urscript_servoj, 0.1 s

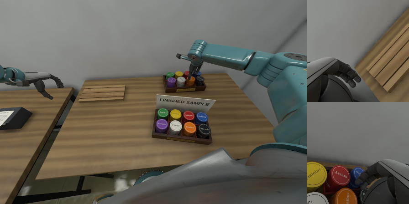R joints 87 58 -87 87 48 -85 94, 567 -451 109, 0 0 -100, 49 -87 0, 64, tips 15 7 124, 21 86 126, 4 86 125. L joints 94 46 -90 65 91 -50 -4, 657 316 143, 0 0 -100, -92 38 0, 65, tips 15 -7 125, 22 -87 125, 4 -86 125. Torso joints 308. Base. Head -20 51. Camera 139 -26 517, 58 -22 -78, -35 -94 0
servoj([1.5205, 1.0063, -1.5223, 1.5232, 0.8327, -1.4901, 1.6385]) # right
rq_move(85) # right
set_thumb([0.015, 0.007, 0.124]) # right
set_index([0.021, 0.086, 0.126]) # right
set_middle([0.004, 0.086, 0.125]) # right
servoj([1.6392, 0.7986, -1.5688, 1.1405, 1.5933, -0.8748, -0.0643]) # left
rq_move(84) # left
set_thumb([0.015, -0.007, 0.125]) # left
set_index([0.022, -0.087, 0.125]) # left
set_middle([0.004, -0.086, 0.125]) # left
set_torso([0.308])
set_base([0.000, 0.000, 0.0000])
set_head([-0.3523, 0.8981])

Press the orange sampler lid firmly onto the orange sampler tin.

servoj([1.5121, 1.0030, -1.5381, 1.5174, 0.8269, -1.4706, 1.6520]) # right
set_thumb([0.015, 0.008, 0.124]) # right
servoj([1.6404, 0.7991, -1.5687, 1.1414, 1.5932, -0.8756, -0.0638]) # left
rq_move(83) # left
